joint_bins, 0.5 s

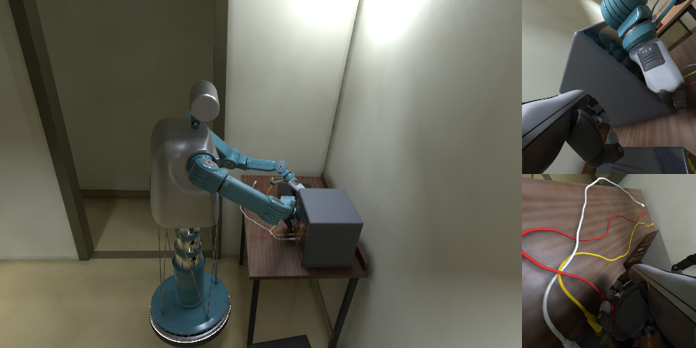R joints 70 28 -101 80 60 -39 -23, 510 -119 24, 27 -32 -91, 18 94 -28, 1, tips 20 35 107, 19 56 108, 7 45 62. L joints 45 4 -34 60 61 -44 -55, 601 -15 114, 30 -26 -92, -39 84 -37, 12, tips 18 -28 107, 18 -66 107, 6 -43 75. Torso joints 365. Base. Camera -92 -1327 1149, 28 81 -51, 96 -27 8

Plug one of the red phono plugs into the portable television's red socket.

126 130 129 136 119 125 138 0 127 127 129 128 128 128 128 128 128 127 129 128 130 127 128 129 33 128 128 128 128 128 128 128 128 128 128 128 128 128
